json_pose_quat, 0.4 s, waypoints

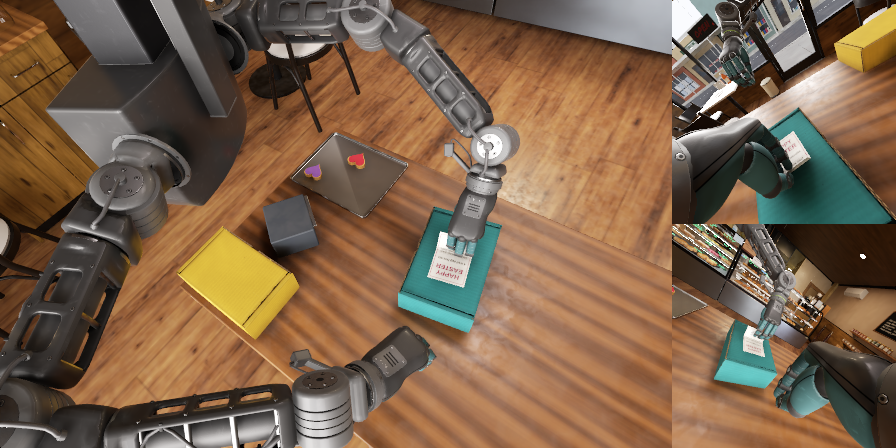R 487 -363 167, 18 19 -96, 64 72 27, 0, tips 14 42 123, 22 51 126, 4 50 125, -12 51 122. L 572 -94 104, 1 2 -100, 27 96 2, 3, tips 15 -38 123, 21 -56 125, 4 -56 124, -12 -55 121. Base. Camera 497 -547 839, -22 53 -82, 97 18 -14
{"right": {"position": [0.487, -0.363, 0.167], "rotation": [0.052, 0.355, 0.925, 0.125], "gripper": 0.000, "thumb": [0.014, 0.042, 0.123], "index": [0.022, 0.051, 0.126], "middle": [0.004, 0.050, 0.125], "ring": [-0.012, 0.051, 0.122]}, "left": {"position": [0.572, -0.094, 0.104], "rotation": [0.001, 0.136, 0.991, 0.011], "gripper": 0.003, "thumb": [0.015, -0.038, 0.123], "index": [0.021, -0.056, 0.125], "middle": [0.004, -0.056, 0.124], "ring": [-0.012, -0.055, 0.121]}, "base": [0.000, 0.000, 0.000]}

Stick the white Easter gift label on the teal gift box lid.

{"right": {"thumb": [0.014, 0.044, 0.122], "index": [0.022, 0.049, 0.125], "middle": [0.005, 0.049, 0.124]}, "left": {"position": [0.572, -0.094, 0.086], "rotation": [0.007, 0.136, 0.988, 0.067], "gripper": 0.084, "thumb": [0.016, 0.012, 0.120], "index": [0.021, -0.091, 0.125], "middle": [0.004, -0.089, 0.125], "ring": [-0.012, -0.084, 0.122]}}
